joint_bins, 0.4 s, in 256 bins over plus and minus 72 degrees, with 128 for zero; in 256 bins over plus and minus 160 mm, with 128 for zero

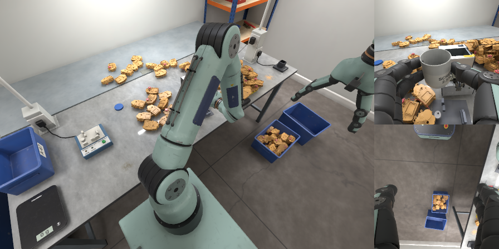R joints -39 43 -7 59 -47 109 -91, 592 51 432, 0 0 -100, 0 100 0, 152, tips 0 -92 177, 15 90 178, -15 90 178. L joints 3 41 -12 123 -137 98 -136, 511 567 203, 12 96 -27, 99 -12 -1, 50, tips 0 36 176, 15 -36 178, -15 -36 178. Torso joints 499. Camera 16 57 827, 37 47 -80, 78 -62 0

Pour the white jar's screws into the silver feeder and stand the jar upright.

128 128 128 128 128 128 128 255 128 128 128 128 128 128 128 128 128 132 127 124 121 128 117 106 58 128 128 128 128 128 128 128 128 128 128
